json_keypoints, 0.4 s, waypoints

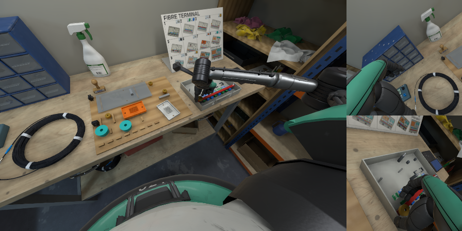R 443 -275 953, -1 1 -100, 62 -78 -1, 40, tips 13 16 124, 24 71 125, 6 71 125, -10 40 65, -22 39 59. L 360 378 1302, 0 -1 -100, -99 -16 0, 96, tips 15 12 123, 21 -106 124, 4 -106 125, -13 -107 122, -28 -104 102. Base. Head -18 52. Camera 94 -23 1364, 54 -19 -82, -30 -95 2
{"right": {"points": [443.8, -276.2, 1072.5, 424.2, -251.5, 952.9, 461.5, -298.6, 952.1], "thumb": [12.8, 15.9, 124.4], "index": [23.7, 71.1, 125.5], "middle": [6.3, 71.0, 125.3], "ring": [-10.3, 40.3, 65.4], "little": [-21.6, 38.8, 59.2]}, "left": {"points": [360.2, 378.5, 1421.7, 303.2, 368.3, 1301.7, 417.6, 387.3, 1301.8], "thumb": [15.1, 12.0, 123.1], "index": [21.1, -105.7, 124.2], "middle": [4.0, -106.2, 125.3], "ring": [-12.5, -106.9, 121.5], "little": [-28.1, -104.4, 102.2]}, "base": [0.0, 0.0, 0.000], "head": [-0.307, 0.906]}

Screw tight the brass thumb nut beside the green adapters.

{"right": {"points": [443.8, -275.8, 1073.9, 422.5, -256.6, 954.3, 462.5, -292.7, 953.6], "thumb": [15.4, 22.4, 124.4], "index": [23.5, 71.0, 125.6], "middle": [6.3, 71.2, 125.4], "ring": [-10.3, 40.7, 66.2], "little": [-21.3, 39.4, 59.9]}, "left": {"points": [360.8, 378.7, 1421.5, 303.8, 368.4, 1301.5, 418.2, 387.4, 1301.5]}, "base": [0.2, -0.1, 0.000]}
